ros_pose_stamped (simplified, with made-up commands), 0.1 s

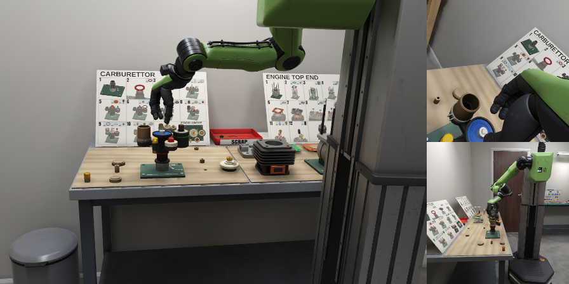R 345 -394 171, 4 -8 -100, 63 -77 8, 29, tips 16 22 125, 24 67 125, 6 66 125, -10 40 66. Base. Camera 220 719 414, -2 -96 -27, -100 1 4
pose: {position: {x: 0.3453, y: -0.3938, z: 0.1714}, orientation: {x: 0.940, y: 0.338, z: 0.006, w: 0.043}}
gripper: {position: 0.0291}
thumb: {thumb_x: 0.0156, thumb_y: 0.0225, thumb_z: 0.1247}
index: {index_x: 0.0236, index_y: 0.0667, index_z: 0.1254}
middle: {middle_x: 0.0061, middle_y: 0.0664, middle_z: 0.1251}
ring: {ring_x: -0.0097, ring_y: 0.0400, ring_z: 0.0660}
base: {forward: 0.0000, left: 0.0000, turn_left: 0.000}

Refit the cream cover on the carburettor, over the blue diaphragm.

pose: {position: {x: 0.3452, y: -0.3945, z: 0.1751}, orientation: {x: 0.941, y: 0.336, z: 0.003, w: 0.046}}
gripper: {position: 0.0251}
thumb: {thumb_x: 0.0146, thumb_y: 0.0268, thumb_z: 0.1247}
index: {index_x: 0.0235, index_y: 0.0668, index_z: 0.1252}
middle: {middle_x: 0.0061, middle_y: 0.0659, middle_z: 0.1251}
ring: {ring_x: -0.0097, ring_y: 0.0400, ring_z: 0.0661}
